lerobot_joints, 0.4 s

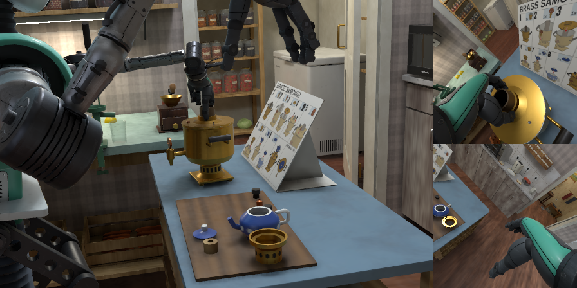R joints 0 82 57 106 89 -104 10, 365 -471 468, 1 0 -100, 100 1 1, 96, tips 15 -12 123, 21 106 124, 4 106 125, -13 107 122, -28 104 102. L joints 83 47 -73 81 43 -95 88, 616 346 216, 0 0 -100, -51 -86 0, 50, tips 15 -14 124, 24 -79 125, 6 -80 125, -10 -43 56, -22 -41 51. Torso joints 263. Base. Camera -4 -1128 546, 39 88 -26, 91 -41 -5
{"right_j1.pos": -0.3, "right_j2.pos": 82.3, "right_j3.pos": 56.8, "right_j4.pos": 106.4, "right_j5.pos": 88.6, "right_j6.pos": -103.9, "right_j7.pos": 10.0, "right_grip.pos": 100, "right_thumb_x.pos": 14.9, "right_thumb_y.pos": -12.0, "right_thumb_z.pos": 123.1, "right_index_x.pos": 21.1, "right_index_y.pos": 105.6, "right_index_z.pos": 124.2, "right_middle_x.pos": 3.9, "right_middle_y.pos": 106.3, "right_middle_z.pos": 125.3, "right_ring_x.pos": -12.5, "right_ring_y.pos": 106.7, "right_ring_z.pos": 121.6, "right_little_x.pos": -28.2, "right_little_y.pos": 104.4, "right_little_z.pos": 102.2, "left_j1.pos": 82.9, "left_j2.pos": 46.6, "left_j3.pos": -72.9, "left_j4.pos": 80.6, "left_j5.pos": 42.7, "left_j6.pos": -95.5, "left_j7.pos": 87.5, "left_grip.pos": 52, "left_thumb_x.pos": 15.3, "left_thumb_y.pos": -13.9, "left_thumb_z.pos": 124.2, "left_index_x.pos": 23.9, "left_index_y.pos": -78.8, "left_index_z.pos": 125.3, "left_middle_x.pos": 6.2, "left_middle_y.pos": -79.5, "left_middle_z.pos": 125.0, "left_ring_x.pos": -10.1, "left_ring_y.pos": -42.5, "left_ring_z.pos": 55.8, "left_little_x.pos": -21.9, "left_little_y.pos": -41.4, "left_little_z.pos": 51.1, "t1.pos": 263.4, "forward.pos": 0.0, "left.pos": 0.0, "turn_left.pos": 0.0}

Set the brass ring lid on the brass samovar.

{"right_j1.pos": -0.3, "right_j2.pos": 82.3, "right_j3.pos": 56.8, "right_j4.pos": 106.4, "right_j5.pos": 88.6, "right_j6.pos": -103.9, "right_j7.pos": 10.0, "right_grip.pos": 100, "right_thumb_x.pos": 14.9, "right_thumb_y.pos": -12.0, "right_thumb_z.pos": 123.1, "right_index_x.pos": 21.1, "right_index_y.pos": 105.6, "right_index_z.pos": 124.3, "right_middle_x.pos": 3.9, "right_middle_y.pos": 106.3, "right_middle_z.pos": 125.3, "right_ring_x.pos": -12.6, "right_ring_y.pos": 106.7, "right_ring_z.pos": 121.6, "right_little_x.pos": -28.2, "right_little_y.pos": 104.3, "right_little_z.pos": 102.2, "left_j1.pos": 83.0, "left_j2.pos": 46.6, "left_j3.pos": -72.7, "left_j4.pos": 80.6, "left_j5.pos": 42.9, "left_j6.pos": -95.8, "left_j7.pos": 87.3, "left_grip.pos": 54, "left_thumb_x.pos": 15.2, "left_thumb_y.pos": -12.5, "left_thumb_z.pos": 124.3, "left_index_x.pos": 23.8, "left_index_y.pos": -80.0, "left_index_z.pos": 125.3, "left_middle_x.pos": 6.2, "left_middle_y.pos": -80.7, "left_middle_z.pos": 125.2, "left_ring_x.pos": -10.6, "left_ring_y.pos": -42.1, "left_ring_z.pos": 56.2, "left_little_x.pos": -21.2, "left_little_y.pos": -40.5, "left_little_z.pos": 51.7, "t1.pos": 263.2, "forward.pos": 0.0, "left.pos": -0.2, "turn_left.pos": 0.0}
